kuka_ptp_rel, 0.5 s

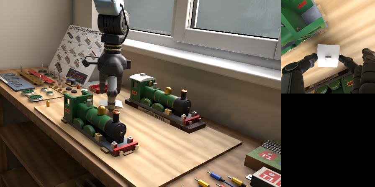R joints 12 40 29 117 -35 31 -28, 629 116 66, 1 1 -100, 35 94 1, 62, tips 0 -44 176, 30 110 169, 0 42 178, -30 110 169. Torso joints 477. Camera 260 -745 397, 47 83 -30, 88 -47 7

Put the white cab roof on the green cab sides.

PTP_REL {A1 9.37, A2 -8.91, A3 10.95, A4 8.14, A5 1.28, A6 3.09, A7 -15.21}
GRIP(47.8)
SET_thumb({thumb_x 0.0, thumb_y -3.1, thumb_z 1.3})
SET_index({index_x 0.0, index_y -7.4, index_z 4.0})
SET_middle({middle_x 0.0, middle_y 3.6, middle_z 1.4})
SET_ring({ring_x 0.0, ring_y -4.5, ring_z 1.9})
SET_torso({t1 1.1})
